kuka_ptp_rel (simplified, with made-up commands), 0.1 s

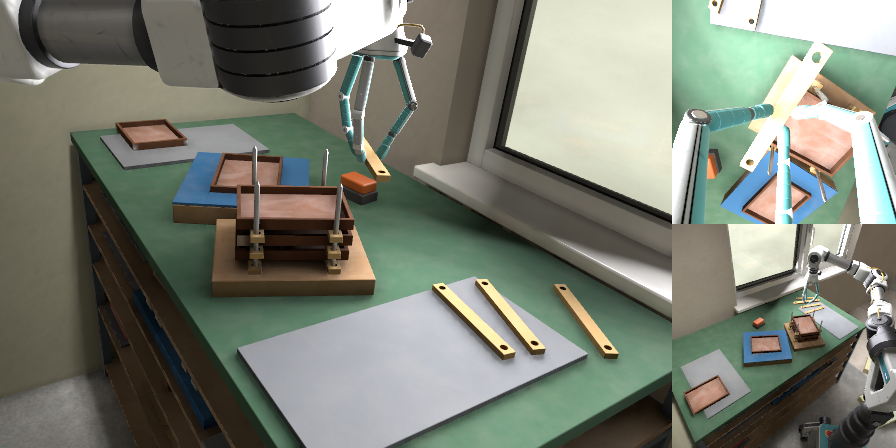R joints 70 103 -54 90 -85 103 54, 345 -621 1012, 0 -1 -100, -43 90 -1, 22, tips 0 -20 199, 13 9 198, -14 8 198. Torso joints 297. Base. Camera -466 -757 1290, 88 19 -44, 25 -97 8

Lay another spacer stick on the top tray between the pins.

PTP_REL {A1 -0.09, A2 -0.70, A3 0.41, A4 0.41, A5 -0.15, A6 0.24, A7 1.02}
GRIP(6.9)
